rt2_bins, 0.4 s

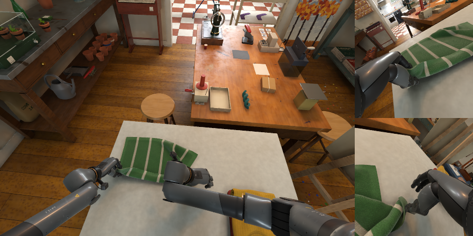R 365 -95 795, -2 -1 -100, 15 -99 1, 49, tips 17 13 123, 27 80 124, 6 77 124, -15 78 121. L 411 277 780, 0 -24 -97, -98 19 -4, 0, tips 16 -37 125, 24 -52 125, 6 -54 127, -13 -47 121. Base. Head 0 52. Camera 126 0 1568, 62 0 -79, 0 -100 0

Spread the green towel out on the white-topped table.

0 128 128 136 128 128 128 116 128 128 128 128 128 128 128 128 128 128 128 128 128 128 128 128 128 128 255 128 128 128 128 128 128 128 128 128 128 128 128 128 128 128 128 128
